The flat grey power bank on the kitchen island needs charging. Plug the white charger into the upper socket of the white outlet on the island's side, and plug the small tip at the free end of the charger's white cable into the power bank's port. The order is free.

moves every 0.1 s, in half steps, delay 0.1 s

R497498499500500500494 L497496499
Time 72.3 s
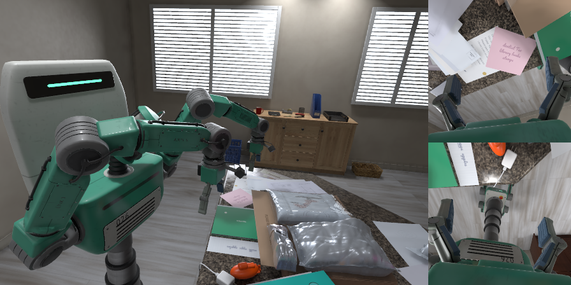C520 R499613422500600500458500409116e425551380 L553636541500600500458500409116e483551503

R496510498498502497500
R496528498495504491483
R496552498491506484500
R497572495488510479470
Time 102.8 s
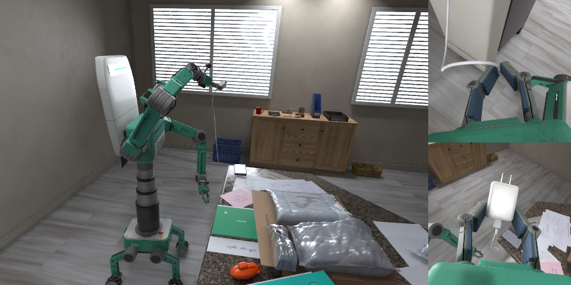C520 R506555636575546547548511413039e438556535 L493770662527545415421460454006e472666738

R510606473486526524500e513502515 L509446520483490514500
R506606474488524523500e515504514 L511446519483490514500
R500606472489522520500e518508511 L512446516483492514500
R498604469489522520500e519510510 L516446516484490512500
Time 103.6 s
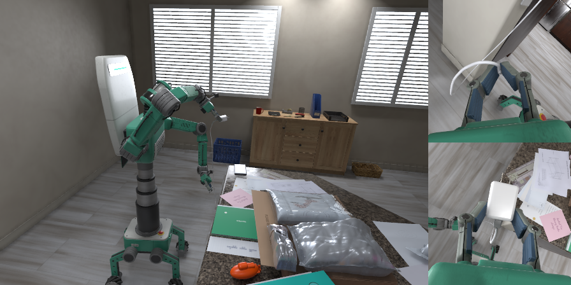C520 R508601625566574513514505401039e443559538 L499748670532530410438435456006e472653749

R478602462497516518500e523518496 L527442507483490514500
R475602461497516518500e525522495 L530440508484490512500
R473600460498514517500e523524492 L532440507484490512500
R470598460498514517500e524526489 L533440506483490514500
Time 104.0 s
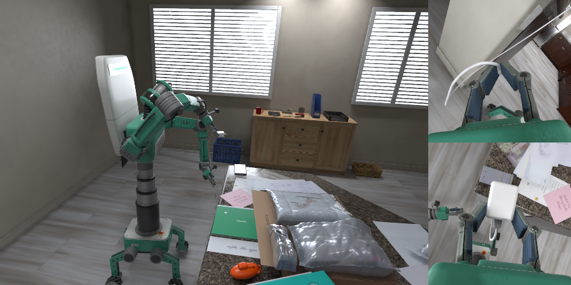C520 R505623618557582503501503400039e447562537 L505736672536523409449424461006e471646753

R467596459500512516500e523526487 L534440503483490514500
R466596457500512516500e523530484 L534440503483490514500
R465594458501510513500e523532484 L534440503485490513500
R465594458501510513500e526534485 L535440505485490513500
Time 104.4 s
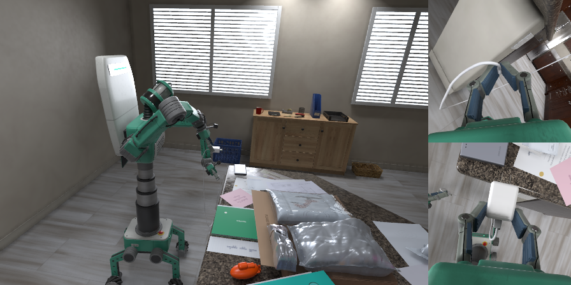C520 R499644609547588497492501400039e451567534 L513724673540515410460415467006e471640755

R465596458501510513500e529536486 L535440505482490513500
R468596456500510512500e530540488 L535440505482490513500
R473598458501508509500e530544488 L536440502485490513500
R479598455501506506500e530548488 L536438502485490513500
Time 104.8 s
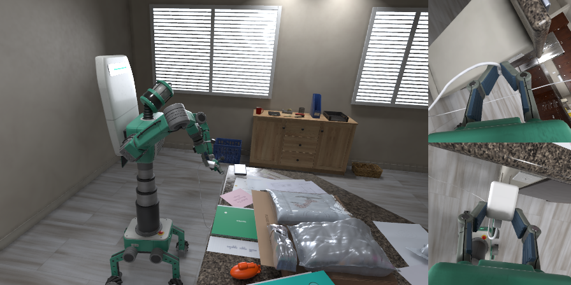C520 R492665601538592494484501401039e456574531 L520713675546509411471408476006e470635758

R485598453501506502500e531552487 L535440505483490514500
R491596452499504498500e532558488 L535440505483490514500
R496596452497502495500e532564488 L537442500483490514500
R502596451498500492500e531570485 L538442494484490512500
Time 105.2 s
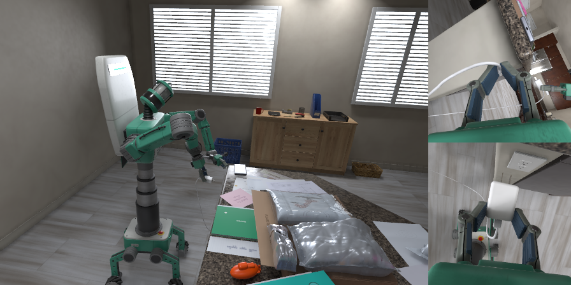C520 R490686592536593493480500402039e462584528 L528701676551504414482403485006e469629760

R506596450498498488500e529576479 L543446487485492511500
R511594450498498488500 L545450479487492510500
R513594451497498486500 L546458467490492510500
R514588453498498488500 L544466461492494509500
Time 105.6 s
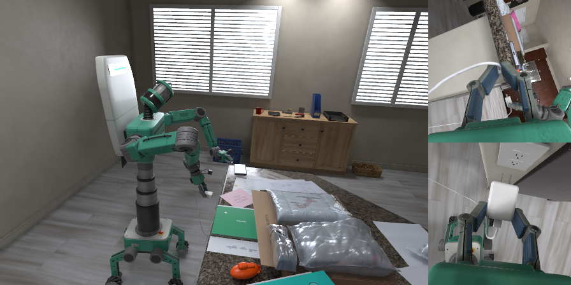C520 R491707582542590491481500402039e468600525 L538690674556499417491400495006e469625758

R522564462499498489500 L538472462492494507500
R535540473 L532478468493496504500
R539518484 L523482475495496503500
R539506492499500498500 L516486484
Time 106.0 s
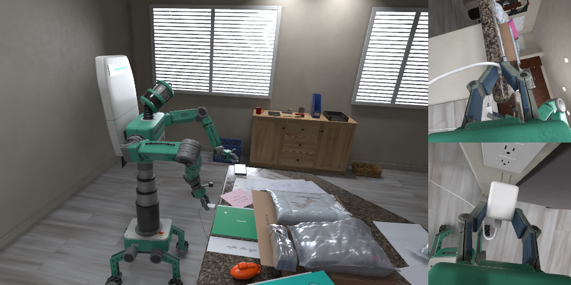C520 R496722574548587491482500402039e470612522 L546685666559497420497400501006e473624752

R523498496 L507490492
L501494497500500500500
hold
hold
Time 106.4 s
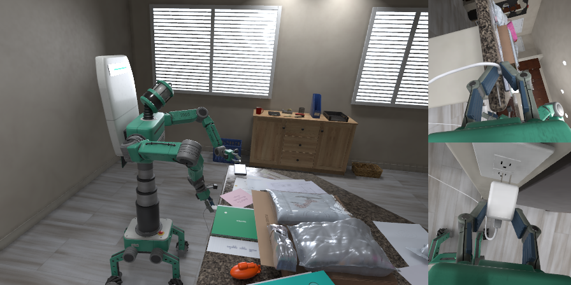C520 R502723573549587491482499402039e470613522 L549683664560497420498400502006e474624750

hold
hold
R500498500
hold
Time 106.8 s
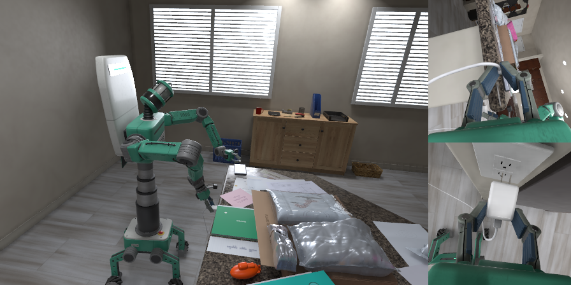C520 R502723573549587490482499402039e470613522 L549683664560497420498400502006e474624750

hold
hold
hold
hold
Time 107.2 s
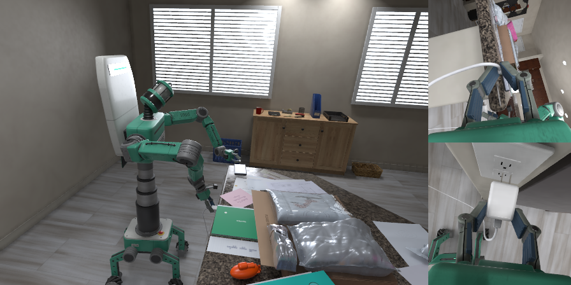C520 R502723573549587490482499402039e470613522 L549683664560497420498400502006e474624750

hold
hold
hold
hold
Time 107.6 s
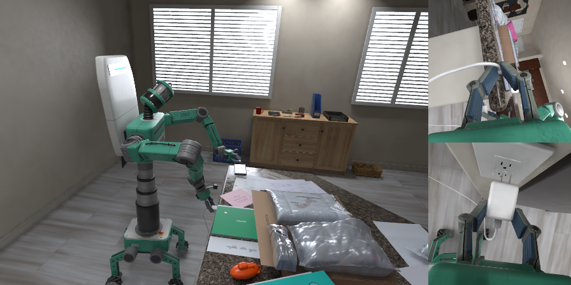C520 R502723573549587490482499402039e470613522 L549683664560497420498400502006e474624750

hold
hold
hold
hold
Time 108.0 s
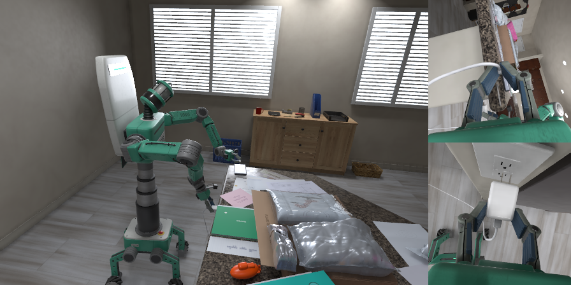C520 R502723573549587490482499402039e470613522 L549683664560497420498400502006e474624750

hold
hold
hold
hold
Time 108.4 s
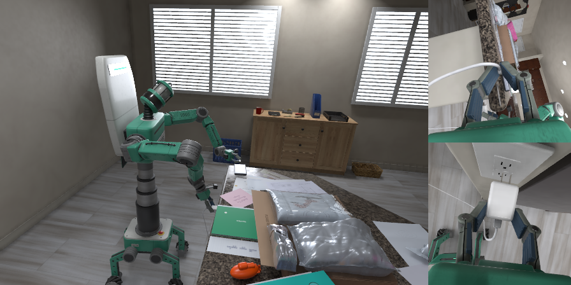C520 R502723573549587490482499402039e470613522 L549683664560497420498400502006e474624750

hold
hold
hold
hold
